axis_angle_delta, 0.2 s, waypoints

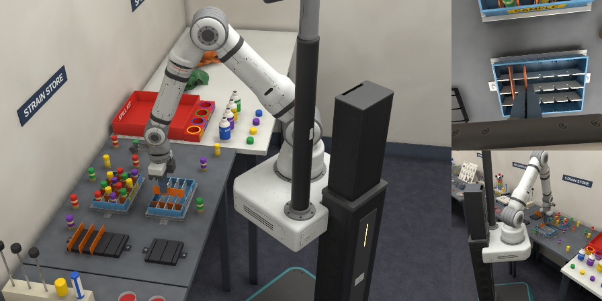R 366 317 80, 1 0 -100, 59 -81 0, 1. Base. Camera -846 1051 1190, 63 -52 -57, -66 -75 -4

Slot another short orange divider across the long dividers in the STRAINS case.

position: 0.0 0.0 -0.6; rotation: 0.08 -0.99 0.13 0.2; gripper: 0.0
base: 0.0 0.0 0.0
